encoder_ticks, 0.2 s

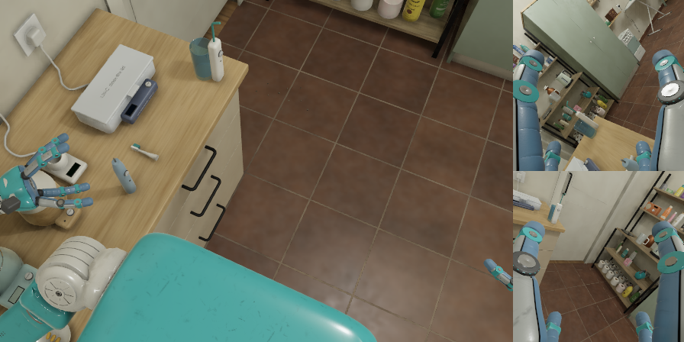R joints 2 39 42 121 111 -75 71, 380 -383 1106, 63 78 -7, 73 -62 -28, 126, tips 0 -73 123, 72 0 123, 0 72 123, -72 0 123. L joints -39 29 82 143 141 -71 53, 174 396 1147, 78 -62 -7, -62 -79 0, 126, tips 0 73 123, 73 0 123, 0 -73 123, -73 0 123. Torso joints 429. Camera -53 -82 1952, 40 19 -89, 43 -90 0
2068,2490,2524,3428,3309,1195,2852,126,0,-73,123,72,0,123,0,72,123,-72,0,123,1605,2373,2977,3676,3657,1244,2649,126,0,73,123,73,0,123,0,-73,123,-73,0,123,429

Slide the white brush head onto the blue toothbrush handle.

2068,2490,2524,3428,3309,1195,2852,126,0,-73,123,72,0,123,0,72,123,-72,0,123,1605,2373,2977,3676,3657,1244,2649,126,0,73,123,73,0,123,0,-73,123,-73,0,123,429
